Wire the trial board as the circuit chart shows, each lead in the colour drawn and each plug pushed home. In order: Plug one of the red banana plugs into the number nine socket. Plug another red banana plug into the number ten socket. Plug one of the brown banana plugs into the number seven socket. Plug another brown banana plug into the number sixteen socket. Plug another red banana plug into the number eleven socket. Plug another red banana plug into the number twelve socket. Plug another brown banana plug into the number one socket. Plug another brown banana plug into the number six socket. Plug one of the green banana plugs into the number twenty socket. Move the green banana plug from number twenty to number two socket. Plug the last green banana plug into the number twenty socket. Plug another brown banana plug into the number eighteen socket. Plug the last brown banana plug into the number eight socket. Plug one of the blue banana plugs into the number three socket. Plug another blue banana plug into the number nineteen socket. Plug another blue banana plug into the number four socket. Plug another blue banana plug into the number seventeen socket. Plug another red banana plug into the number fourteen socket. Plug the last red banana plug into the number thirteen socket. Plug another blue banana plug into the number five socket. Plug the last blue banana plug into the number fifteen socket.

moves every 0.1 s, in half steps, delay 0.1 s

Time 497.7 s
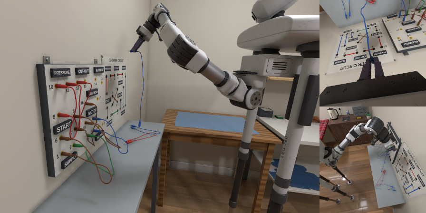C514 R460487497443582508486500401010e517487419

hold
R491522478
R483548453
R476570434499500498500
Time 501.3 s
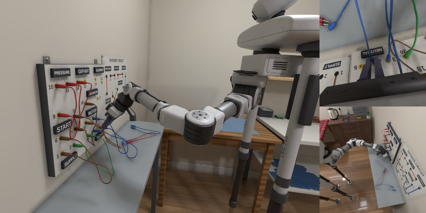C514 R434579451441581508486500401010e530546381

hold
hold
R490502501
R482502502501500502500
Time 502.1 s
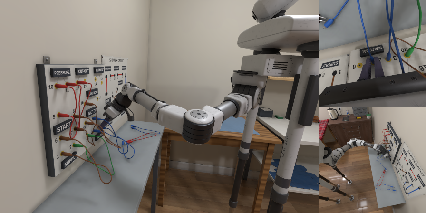C514 R432579451440580508486500401011e529545382

R473502502501500504500e492500509
R477502501501500510500
hold
hold
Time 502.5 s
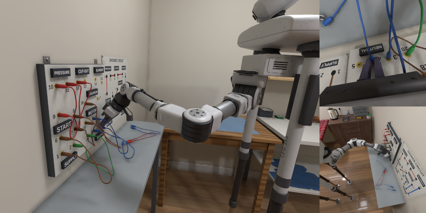C514 R430579451441580508486500401011e528545383

R485502501501500504500
R490502501501500502500
R497502499500500500500
R504502499
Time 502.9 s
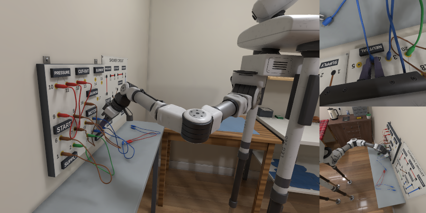C514 R430579451441580508486500401010e528545383

hold
R504502499499500498500
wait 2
R504502499499498498515
hold
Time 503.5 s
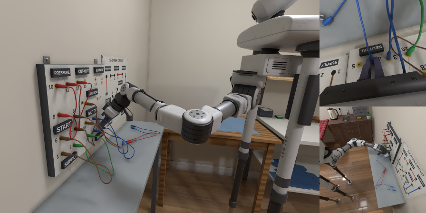C514 R430579451441580509486500401010e528545382

hold
hold
hold
hold
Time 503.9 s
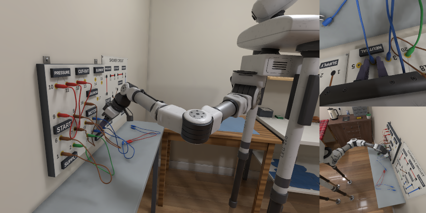C514 R431579451441580508487500401026e529545382

R513486500
R534462495
R564450496500504500500e525476469
R591458502499506498500e536480461
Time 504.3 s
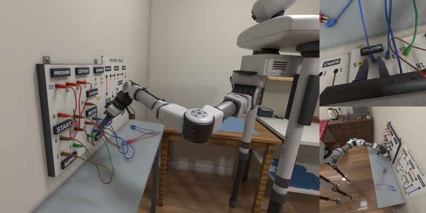C514 R434575451441580508486500401025e530544381

R589476534499518498500e525494475
R559492584499538498500e494500506
R529516608499554496500e475510525
R513544599498564494500e474518530
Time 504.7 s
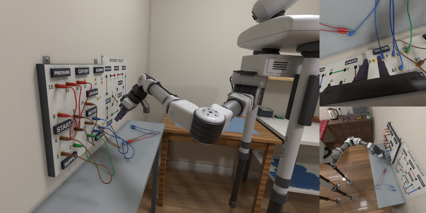C514 R451569459443581517471500404025e534542376

R504572570499564496500
R499598542499556498500
R499602521499540498500
R499582509499520498500e508538506
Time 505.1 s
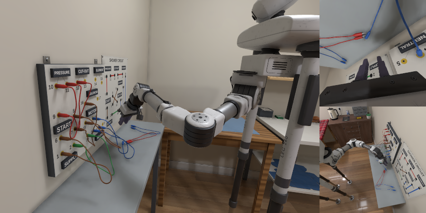C514 R452584475458582538432500426025e531549381

R500552500e507522502
R500524500e504508499
R500508500500500500500
hold
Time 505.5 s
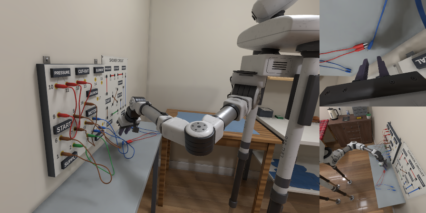C514 R452596477462583542426500433025e532555382

hold
R487518511501500502524
R475536521503500503500
R476546523
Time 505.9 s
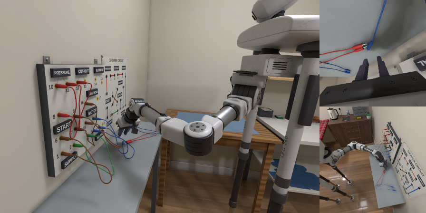C514 R450599478462582542426500433025e531556383

R482544516
R492538509
R503530501
R515518493
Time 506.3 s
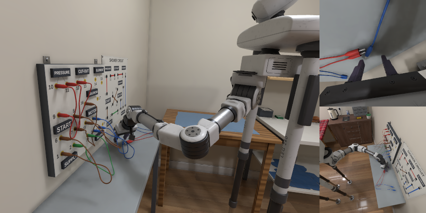C514 R448608481462582543426500433049e530561388

R523506488e519504481
R527500487e520500479
R525494487e517498482
R514478491500504500500e508488485
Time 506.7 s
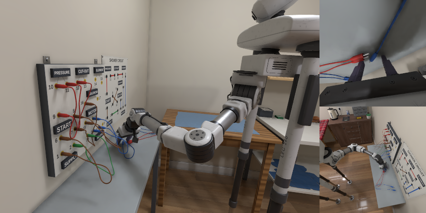C514 R452609479461582543426500433049e533563385

R501458496500508500480e493474492
R496452495499514498500
R498456494497518499500
R500472494497514499500
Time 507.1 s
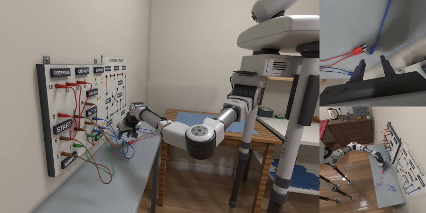C514 R453601478465582545421500439037e533558382

R501488496499508498500
hold
R500498500
hold
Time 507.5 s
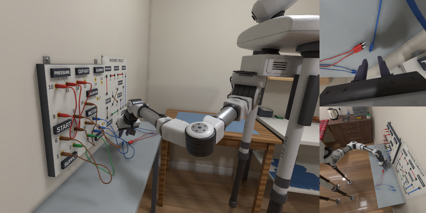C514 R453598477468583547418500443029e533556382

hold
hold
R500516500500506500492
R500530500500512500500
R501534502500512500500
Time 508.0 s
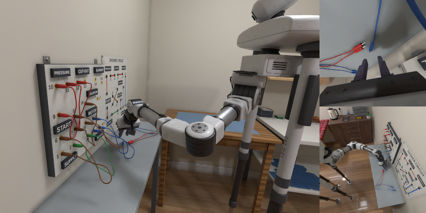C514 R453599477469583547417500445029e533556382

R501530502501512502500
R501518502e501502502
R500508500500502500500e498496501
R499508498
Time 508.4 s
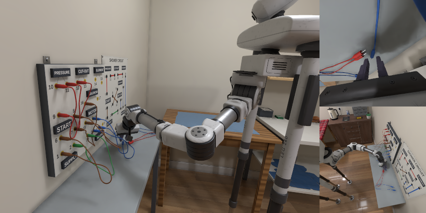C514 R453605477472582550412500452021e533559383

R500518500
R498520501
R500518500
R500512500
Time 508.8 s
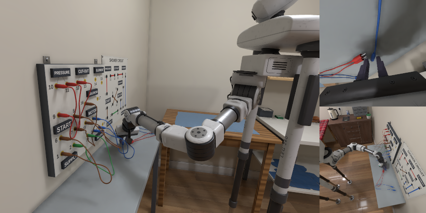C514 R453608477472582550412500452021e533560383

hold
R500500500
R500500500500500500478
hold
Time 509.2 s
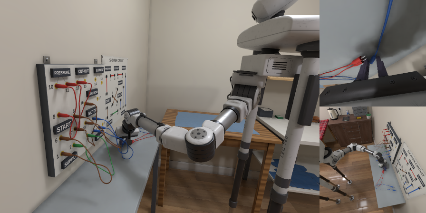C514 R453610477472582550412500452021e534561384

hold
hold
hold
hold
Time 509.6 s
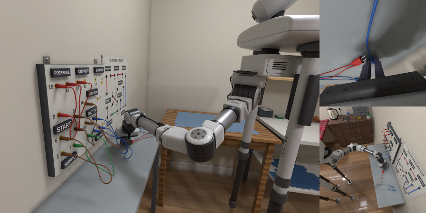C514 R453610477472582550412500452011e534561384

hold
hold
R500466500
R500432500
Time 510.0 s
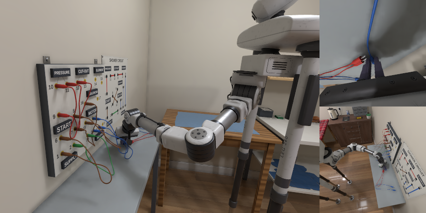C514 R453609477472582550412500452010e534561384

R503410501e487454492
R508408499e488448489
R537420496500492500500e507458477
R570438490500482500500e533474460
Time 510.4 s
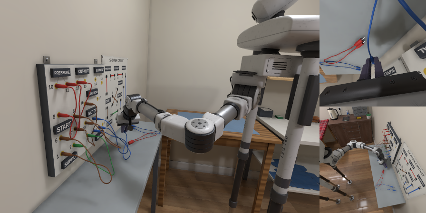C514 R455590477472582549413499451010e532552381

R594454480500476500500e551484450
R598460472501468497500e555486450
R562444457501456497500
R511420444500446500500
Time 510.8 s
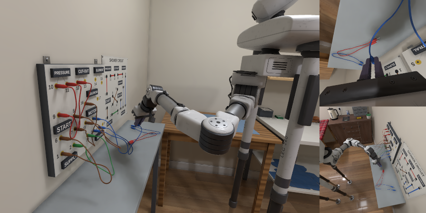C514 R474579472462582542426500433010e541548372

R467412437500446500500
R440412440500448500500e484438501
R428412441501450502500e475432513
R424412443501452502500e471434516
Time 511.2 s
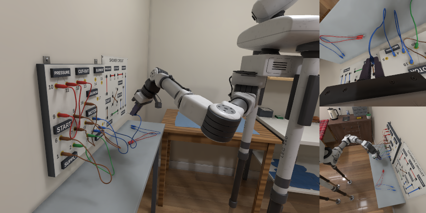C514 R465560458448582524458500409010e542537369

R415424452501458502500e466444526
R405442468501468502500e457454537
R416468488499482503500e461470536
R437488502499492503500
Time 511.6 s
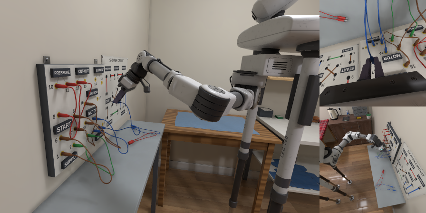C514 R447545449443582509485500401010e535525375

R463498504
R484500503
hold
hold
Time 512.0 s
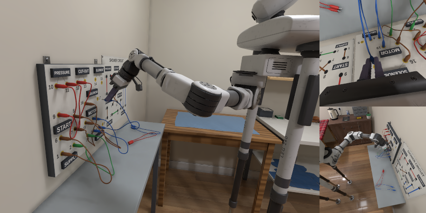C514 R440544450442581508487500401010e530523379

hold
R490498501
R480494502
R476496504
R478500503
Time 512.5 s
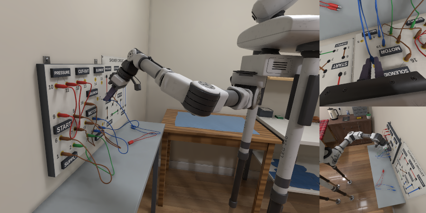C514 R438544450443582508486500401010e529523380

R482504502
R486506502
R490504501
R492502501
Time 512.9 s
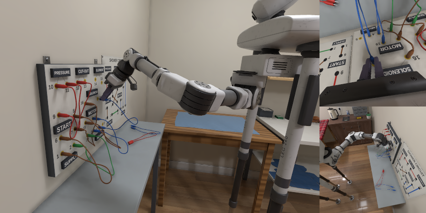C514 R434544450442581507487500401010e527523383

R492502501
hold
hold
R496502501
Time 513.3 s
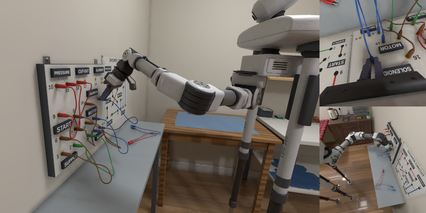C514 R433544450443582507486500401010e526523383

hold
R492502502
R490502503
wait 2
R486502502
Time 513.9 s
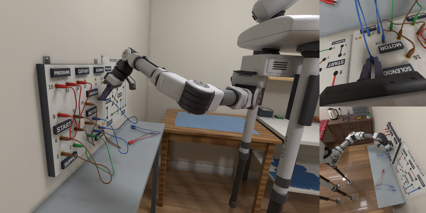C514 R433544451443582507487500401010e526523383

R480502504501502504500
R476502504502502508500e500500500
R472504505503500510500
R472504505
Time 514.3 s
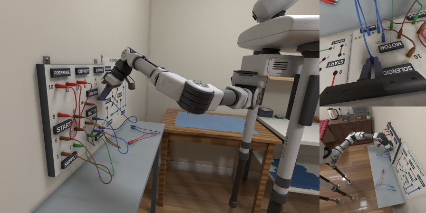C514 R432544451443582508486500401010e525522384

R474502504501500504500
R474504504
R476506504501500508500
R480506504501500510500
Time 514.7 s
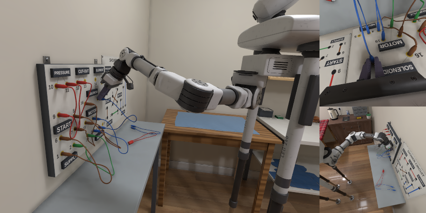C514 R430544451443582508486500401011e525522385

hold
hold
R486506502501500504500
R490504501501500502500
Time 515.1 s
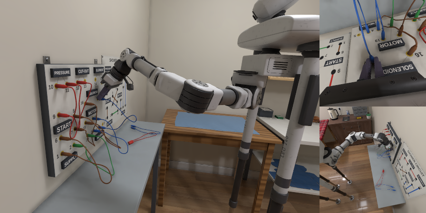C514 R430544451441581508486500401010e525522384

R498504501502500499500
R504504501501500497500
hold
R504504501
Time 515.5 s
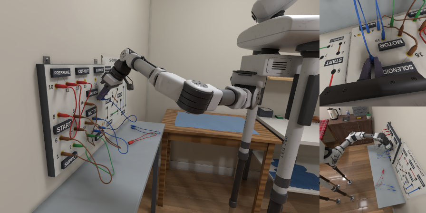C514 R430544451441581508486500401010e525522384

hold
hold
R504504501499502496515
hold
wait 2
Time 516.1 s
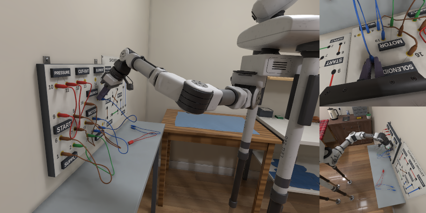C514 R430544451442581508486500401010e525522384

hold
hold
R514486498
R534460495
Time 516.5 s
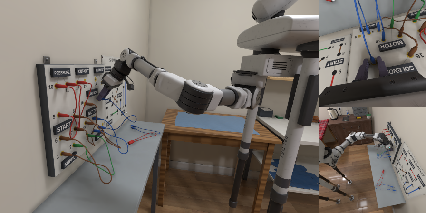C514 R431544451443582508486500401025e525522384

R562448497500496500500e524470477
R591458502500492500500e532470470
R590476530500480500500e514468491
R558490574500460500500e466454549
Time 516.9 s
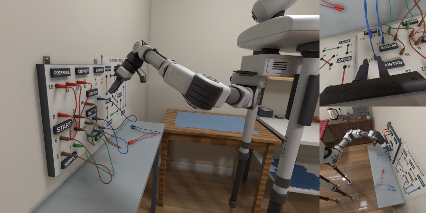C514 R446535451442581506491500400025e530517379

R530506606499446498500e431452596
R522524613499440498500e424456622
R524548593500438500500e442454618
R524580566501440502500e457474600
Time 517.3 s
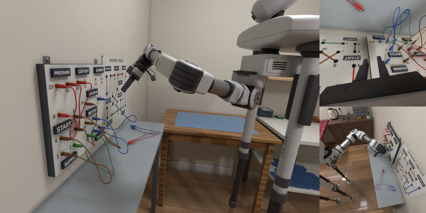C514 R453538473445582482530500405025e519508397

R521604539503444501500e469494578
R519618519502450499500e473516559
R520620508500454500500e477520552
R519622506502456499500e479520553
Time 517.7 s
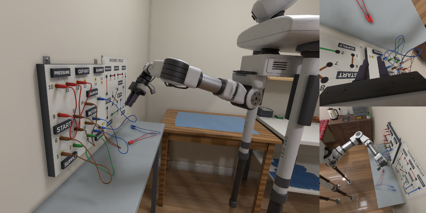C514 R458561480456581461566499425025e511506415

R517622507502460499500e481528550
R515622506503468501500e480552542
R509608503501478502500e484560528
R504584501500490500500e490548516
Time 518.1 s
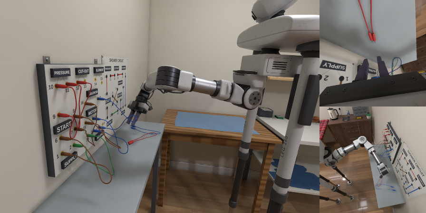C514 R462588482468581451584500445025e506513425

R503552501e495528510
R500524500
hold
hold
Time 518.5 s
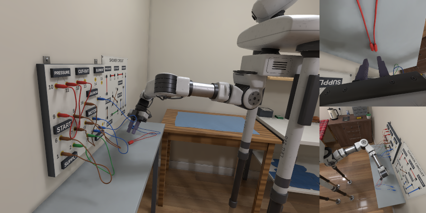C514 R462597482469581450585500447025e505520428

hold
R499514496500502500482
R499528492
R499534490502502499500
R497528490502504499500
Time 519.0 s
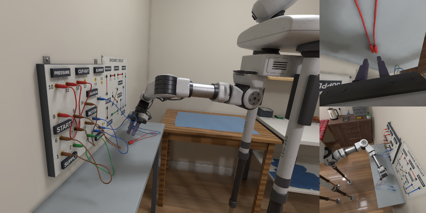C514 R462600481469581451584500446025e505522427

R498516494
R499506498
R500508500
R500516500
